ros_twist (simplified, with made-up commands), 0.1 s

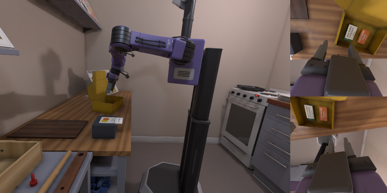R 523 -202 305, 1 0 -100, 30 -95 0, 34. L 515 64 177, 26 2 -96, 11 -99 1, 68. Base. Camera 113 967 377, 16 -96 -23, -98 -18 7

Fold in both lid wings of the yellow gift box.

right_twist: {linear: {x: -0.001, y: -0.007, z: -0.002}, angular: {x: 0.00, y: 0.00, z: 0.00}}
right_gripper: {position: 0.034}
left_twist: {linear: {x: 0.000, y: -0.006, z: 0.000}, angular: {x: 0.00, y: 0.00, z: 0.00}}
left_gripper: {position: 0.068}
cmd_vel: {linear: {x: 0.004, y: 0.000}, angular: {z: -0.02}}
